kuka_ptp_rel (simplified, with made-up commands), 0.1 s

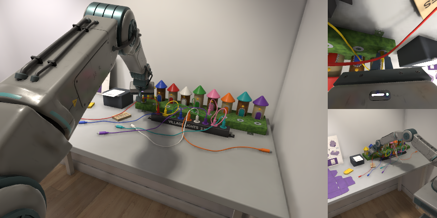R joints -1 58 7 63 3 19 -14, 857 94 907, 62 16 -77, -25 97 0, 11. Torso joints 510. Base. Camera -2 -196 1228, 90 19 -38, 22 -98 3

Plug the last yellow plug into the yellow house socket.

PTP_REL {A1 -0.03, A2 0.07, A3 -0.03, A4 -0.09, A5 0.00, A6 0.04, A7 0.01}
GRIP(21.6)
